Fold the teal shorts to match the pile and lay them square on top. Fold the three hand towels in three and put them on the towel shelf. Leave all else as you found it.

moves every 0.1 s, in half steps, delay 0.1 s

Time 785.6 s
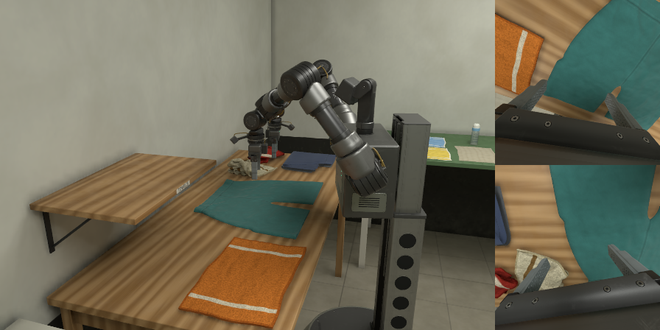C518 R530653761500600500488500401110e587555769 L505640647500600500512500599110e540543595

hold
R503496505500504500500 L498496492499498502500
R507490513500512500500e515506511 L495488481498492507500
R511484520500518502500e523514519 L493480471497488511500
R515480525502522501500e528514520 L491476465495486512500
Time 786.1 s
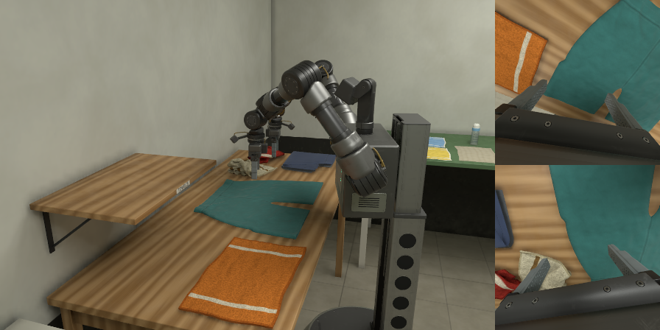C518 R531651763500600500481500402110e590556771 L504638644496600498507502600110e543541593

R516478529502524501500 L490474459495486514500e515486478
R517476533502526500500 L487472456493484514500e507488469
R517474535502528500500 L488470452494482516500e506488467
R517472535502530501500 L487468450492480518500e511488470
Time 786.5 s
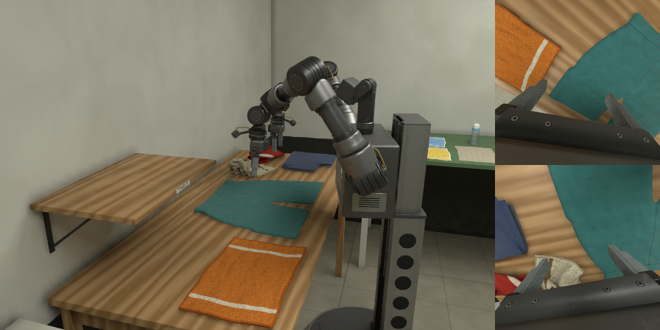C518 R535646769499600501464501407110e595557773 L501632635487599493496506600110e545538588

R520472538500532502500 L486464446492480518500e509490469
R522472540500534502500 L486464446492478518500e505494470
R523470542502534501500 L483462442490478519500e507492471
R523468542502536500500 L483462440491478521500e508494473
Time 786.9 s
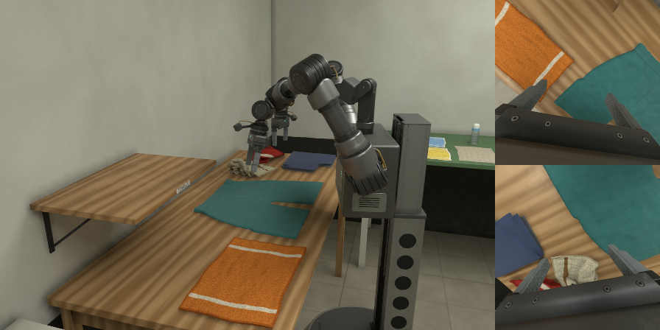C518 R539641777498600502443501418110e602556774 L498625624475596485480510597110e547536581

R523466544502536500500e520486491 L484460438491478521500e513490478
R521466544502536501500e519484487 L486460437491476521500e523486484
R523468544504536501500 L486460437491476521500
R524468546502536501500 L484458438491476521500
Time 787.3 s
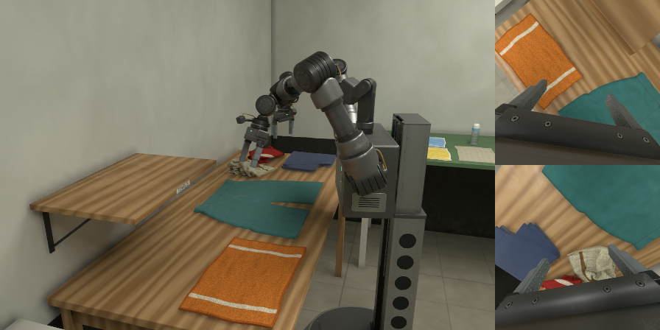C518 R544634786498600504424501435110e606554772 L495616611464590475463511592110e551534577

R524468546502536501500 L484458438491476521500
R521468544502538501500 L484460438491476521500
R521470542502536501500 L487462439491478521500
R521468542502534501500e500484485 L487460439491478521500
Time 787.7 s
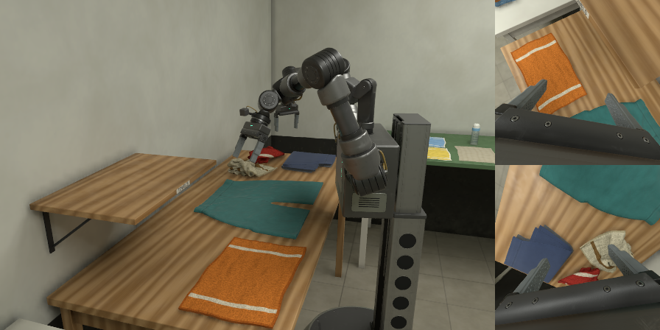C518 R548627795498600506410501457110e609553771 L492608599457582463446510584110e556531576

R523468542502534500500e498482482 L487460441491478521500
R520470538502532500500e496486484 L488464445492478518500
R520474536502530501500 L489466449492480517500e523492511
R517476535502528501500 L490466451494482516500e526490512
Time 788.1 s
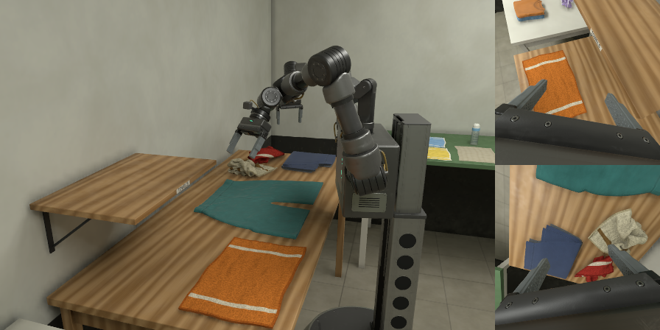C518 R552621804499600507402500479110e608550768 L490601587453574452433506574110e560529576

R519476532502528500500 L493468456494484516500
R516478531502526500500e487484481 L494470458493484514500
R513480526502522501500e487482481 L492476461493486512500
R512482522502518501500 L491480465495486512500
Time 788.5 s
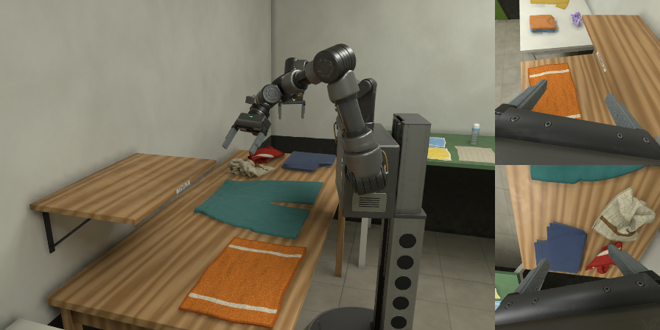C518 R556617810500600508400500497110e606547765 L488594579452567443425502566110e563528577

R508486516502514500500 L494484475496490509500
R506494509500506500500
hold
hold
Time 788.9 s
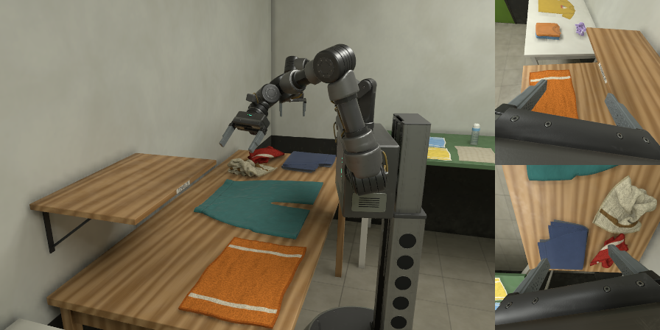C518 R557615812500600508400500503110e605547765 L487592576452564440422500563110e563528578

R500500498
hold
hold
R500496500 L502494500
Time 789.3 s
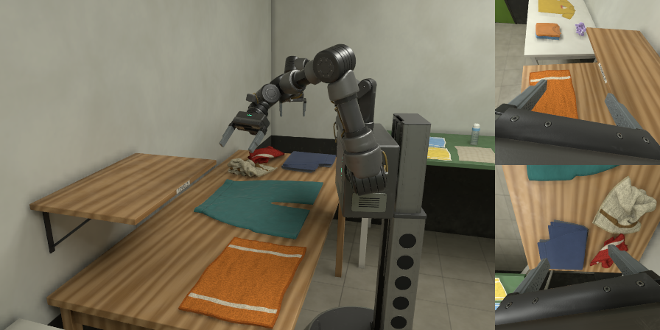C518 R557615812500600509400500503110e605547765 L487593576452564440422500563110e563528578

R500482500e500482500 L502482500e502482500
R500464500e500464500 L500464500e500464500
R500450498e498452499 L500452500e500452500
R501444498e495450495 L501444498e504454499
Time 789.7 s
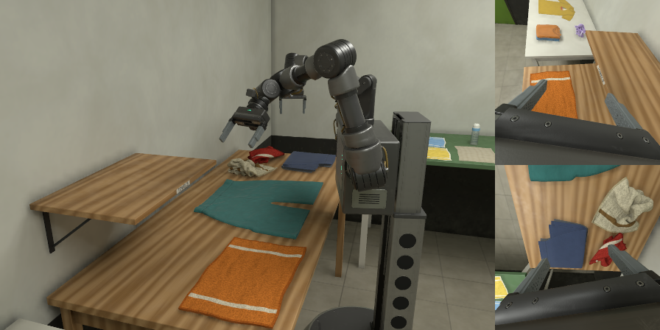C518 R557609812500600509400500503110e605541764 L487586576452564440422500563110e564522578

R500446500e497452495 L500446498e506454499
R500454500e500456500 L500456500e502456500
R500458500e500458502 L500460500e498456500
R500462500e503458503 L500462500e498456499
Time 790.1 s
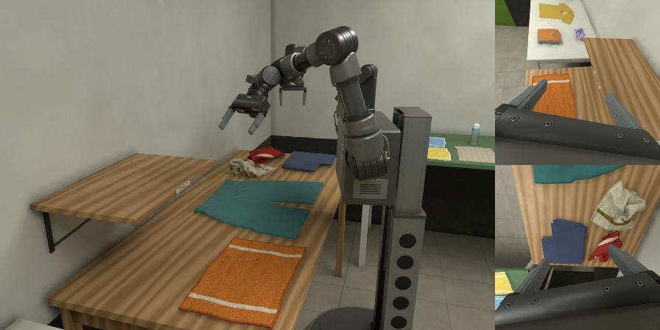C518 R557599812500600509400500503110e605531764 L488576576452564440422500563110e564513578

R500472500e506464507 L500472500e494460500
hold
hold
hold
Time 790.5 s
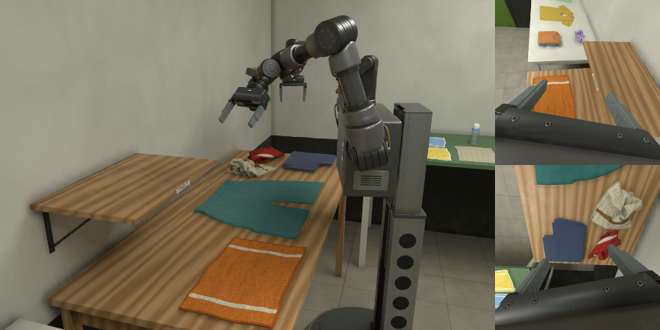C518 R557595812500600508400500503110e605527765 L487573576452564440422500563110e563508578

hold
hold
hold
B500500496
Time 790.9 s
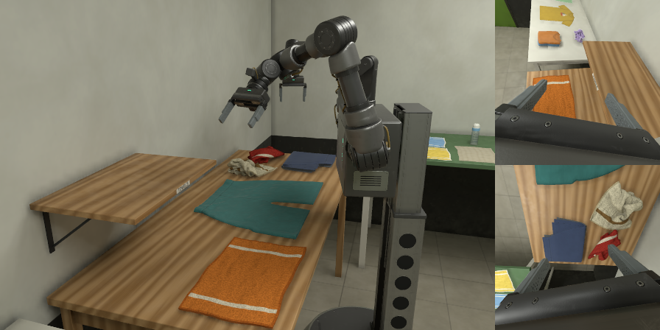C518 R557595812500600509400500503110e605527765 L488573576452564440422500563110e564508578

B501500488
B502500475
R502500501 B503500463
L499498504 B504500453
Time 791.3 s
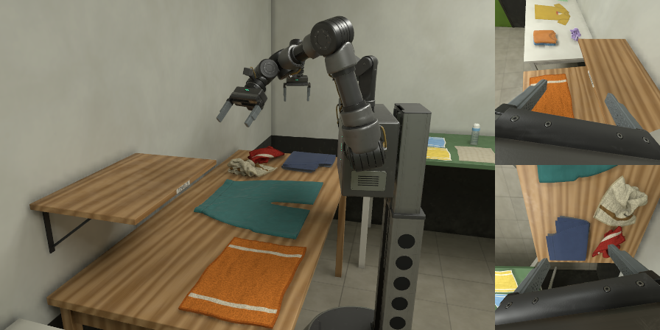C518 R570595816501600509401500511110e613527765 L482573586447564444427500569110e559508581

R505500503 B505500443
B506500435
R502500500500502500500 B507500428
R502500500 L500500502 B507500424
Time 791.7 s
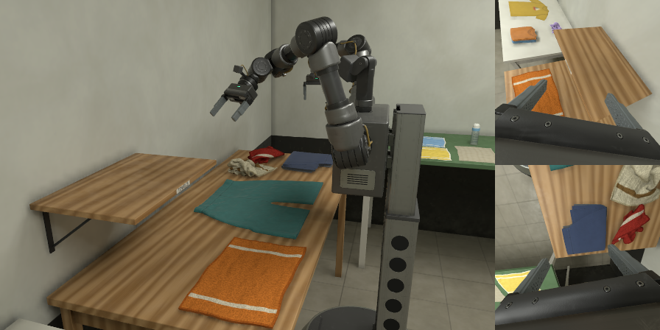C518 R599595823502600508404500528110e634527765 L474572610439564454440500580110e548508594

B507500420
B507499419
B507499418
R502498500 B507499420
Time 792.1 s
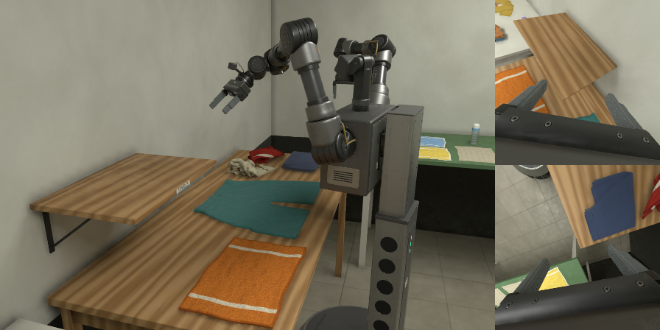C518 R646595822504600507415500552110e661527758 L469573650429564471463500593110e538508612

B507499424
R500498498 B506500430
L500500498 B505500439
B505500447
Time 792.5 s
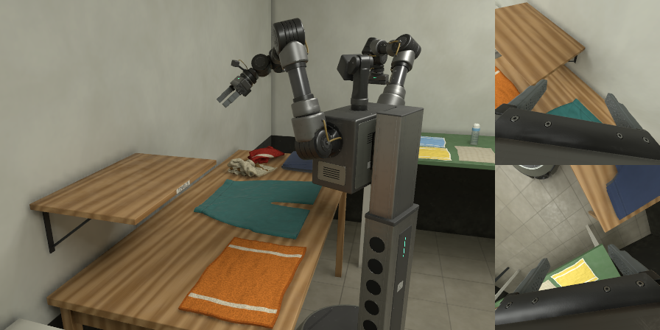C518 R679595814506600506427500568110e683527747 L473573680425564486481500598110e532508630

R498498499 B504500457
L497500497 B503500467
B502500478
R498500499
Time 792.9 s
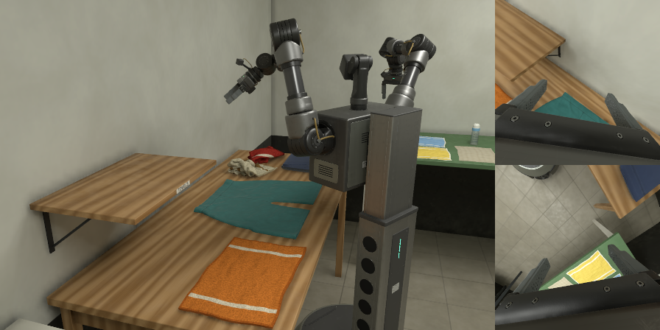C518 R693595808506600506432500574110e693527740 L476572692424564492490500599110e531508639

R496500499500498500500 L497500497
R496498501
hold
hold
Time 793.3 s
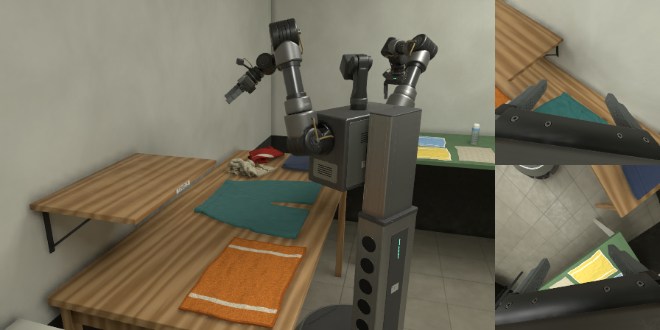C518 R693595808506600506432500573110e693527741 L475573692424564492490500600110e530508639

hold
hold
R502502500
R505506497500498502500
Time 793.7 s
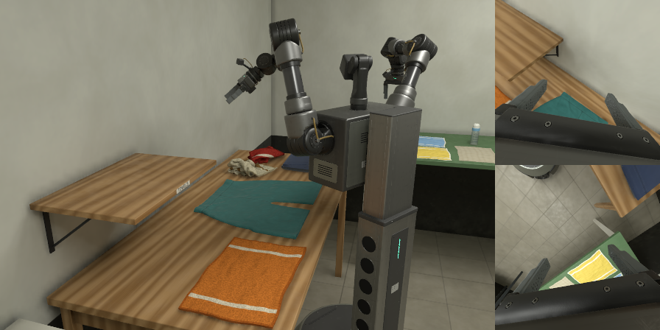C518 R693595808506600506432500573110e693527741 L476572692424564492490500599110e530508639

R513514495499494504500
R521526493498490507500
R527538491496486509500
R528548489497482511500
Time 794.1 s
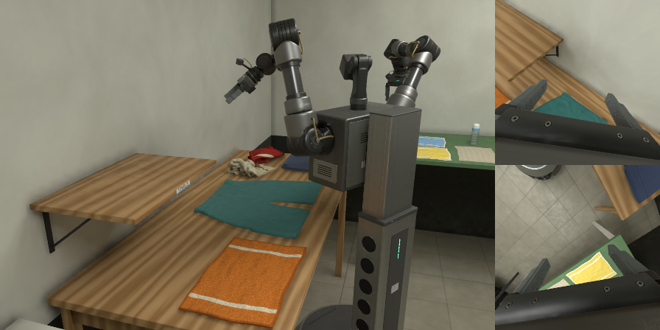C518 R696600807501600505427498569110e698530740 L475572692424564492490500599110e530508639

R530560486496476516500
R527574485496472517500
R520586482497468519500e568566499
R510600481498462523500e573580502
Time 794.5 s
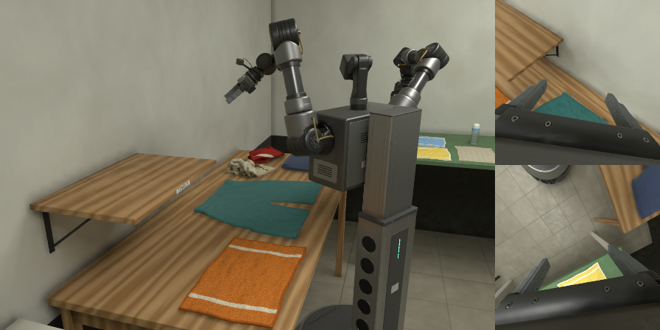C518 R702617804487599501415488551110e711540739 L475573692424564492490500599110e530508639

R496608483499456527500e567588506
R477620481501450529500e560594510
R456626480503444530500e553606515
R431626480508438533500e543614522
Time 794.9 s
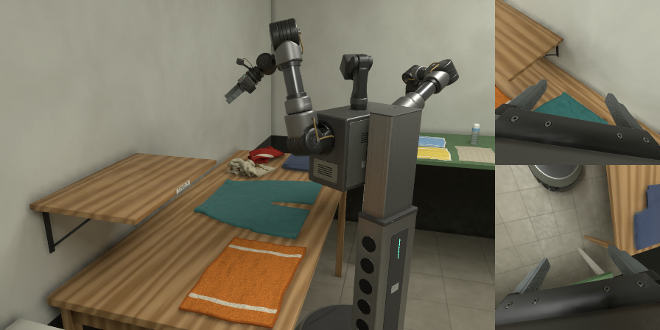C518 R696642800467594493407469517110e723560742 L476572692424564492490500599110e530508639

R404624481511432536500e529622532
R377622478516426539500e512626540
R354610477521422542500e494628549
R328596471526416545500e475626558
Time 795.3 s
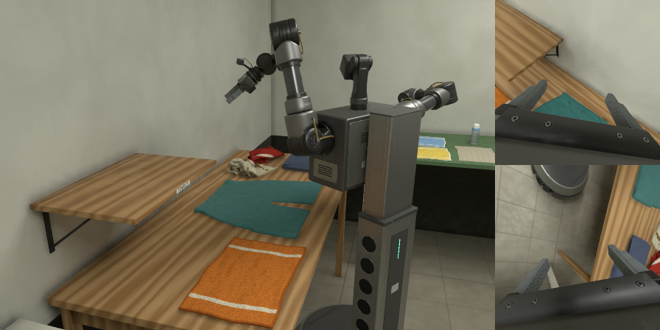C518 R674663796450585483420447472110e727585749 L476572692424564492490500599110e530508639

R308574468530412546500
R296556459537410546500e436604572
R290532452541408549500e417584573
R285510443546406550500e398568577
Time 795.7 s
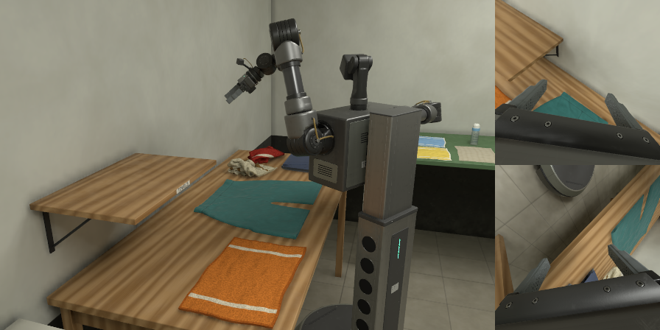C518 R634676788440573466475443422110e714607764 L476572692424564492490500599110e530508639

R291492431550404551500e384546579
R298478419553404553500e373526576
R316464410554404550500e363504570
R333456404556404550500e357486561
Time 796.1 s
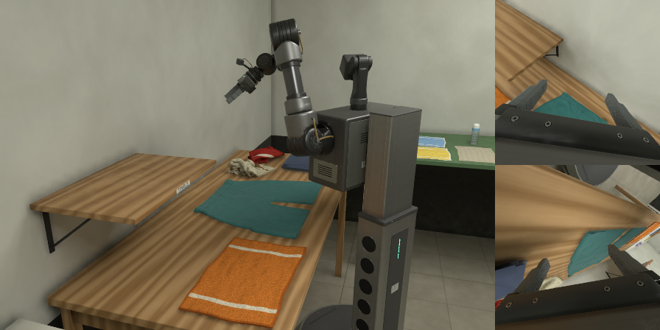C518 R593672772444566451549478415110e688614780 L475572692424564492490500599110e530508639

R355452399557404547500e358466548
R377454399555408546500e361448537
R400458399556408542500e360434527
R425468410555410538500e370422515
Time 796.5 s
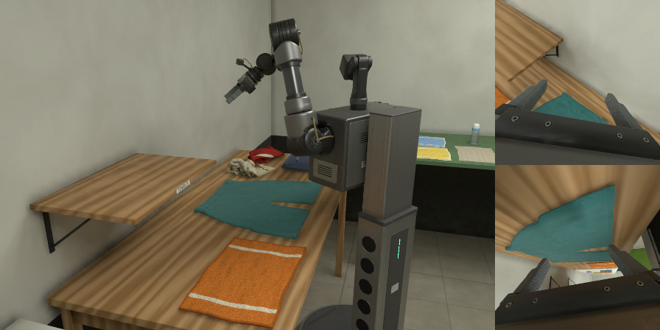C518 R566663752458572445590527466110e659604788 L475573692424564492490500599110e530508639

R456482424557412531500e385418500
R493502454557418523500e411418492
R528520487557424512500e437428489
R548524517555432505500e460438489
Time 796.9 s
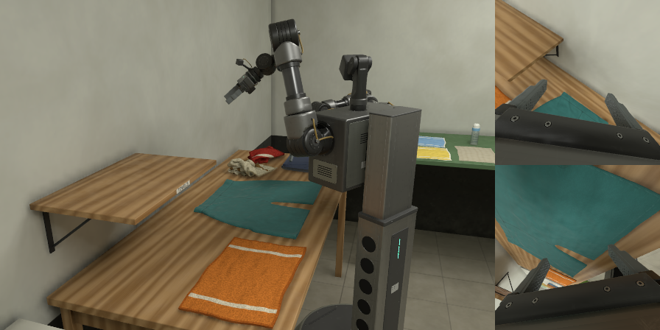C518 R563663741475586456584542535110e639588787 L475572691424564492490500599110e531508639

R558526533549438500500e475448490
R560522542545444497500
R557514545540450494500
R553510544535454493500
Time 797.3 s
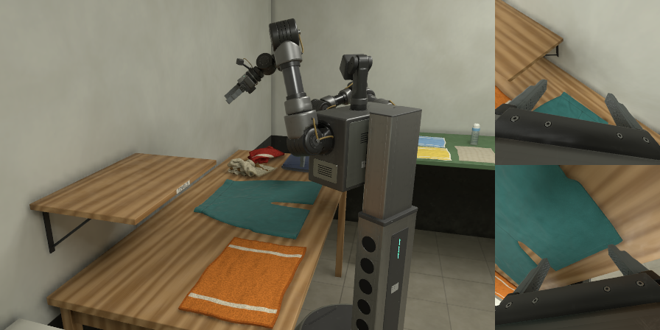C518 R575667749490597480561522576110e636579785 L475572692424564492490500599110e530508639

R545506538529462491500
R539502533525468492500
R532500529519474493500
R522498523515480494500
